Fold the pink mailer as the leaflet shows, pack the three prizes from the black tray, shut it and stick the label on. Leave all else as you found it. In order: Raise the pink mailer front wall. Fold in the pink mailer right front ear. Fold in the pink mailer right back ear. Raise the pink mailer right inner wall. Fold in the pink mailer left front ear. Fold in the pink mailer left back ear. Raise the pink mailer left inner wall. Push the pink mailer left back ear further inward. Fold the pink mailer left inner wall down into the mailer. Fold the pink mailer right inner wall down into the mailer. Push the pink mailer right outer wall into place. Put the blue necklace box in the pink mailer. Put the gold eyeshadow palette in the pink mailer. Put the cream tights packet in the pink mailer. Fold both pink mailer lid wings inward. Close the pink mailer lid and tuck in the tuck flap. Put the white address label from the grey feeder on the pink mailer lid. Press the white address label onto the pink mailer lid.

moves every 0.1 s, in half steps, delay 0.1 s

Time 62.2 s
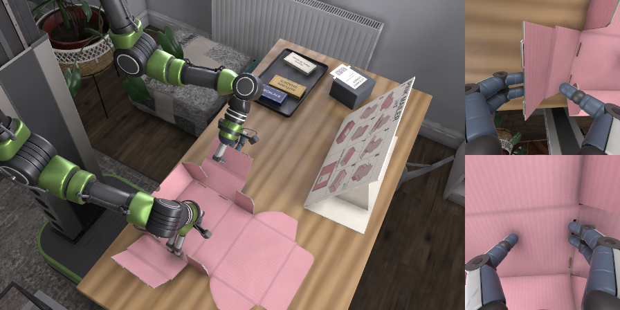C553 R480769379500600500446500416079t500452644i512548646m488549645e391696390 L509752441495600492445491417047t500533629i512469630m488468630e440697487

L507454505
L502460498
hold
hold
hold
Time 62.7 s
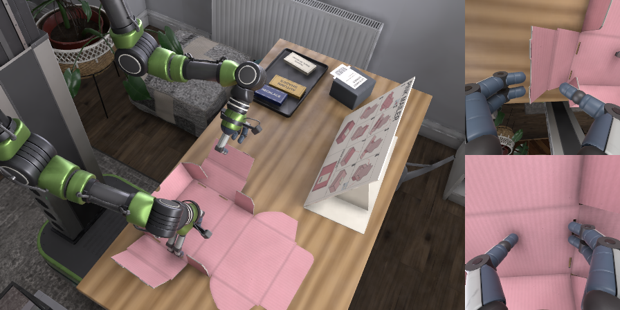C553 R480769379500600500446500416079t500452644i512548646m488549645e391696390 L509745442496600493445491417048t500533629i512468631m488468630e440697488

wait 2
R496518499498500502500 L514512460t500496500i500503499m500504500
R494504499500500500500 L525522424502500498500t500495500i500504499
R481500511493500495500 L532528398505500495500t500495500i500505500m500504501
R466498527486500486500t500500501i500499500 L531528394505500495500t500495500i500505500m500504500
R451496539481500481500 L527524397505498493500t500495500i500505500m500505500
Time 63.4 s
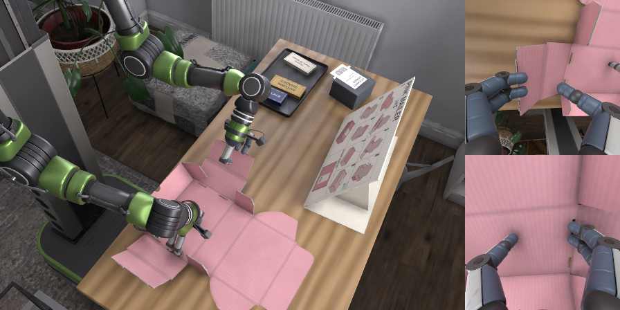C553 R480769379500600499446499416078t500452645i512547646m488548646e389697391 L513748432496600494445493417040t500529629i512472630m488472630e445696484

R444496545478500477500 L524522400505498493500t500498500i500501500m500502500
R448496544478500477500t500499500i500501500 L526524399505498495500t500496498i500503499m500503499
R455498539481500479500 L528526403506498497500t500499500i500502500m500502500
R471504524486500486500 L520520430t500496498i500503499m500503499
R485508510 Lt500492497i500506498m500506498
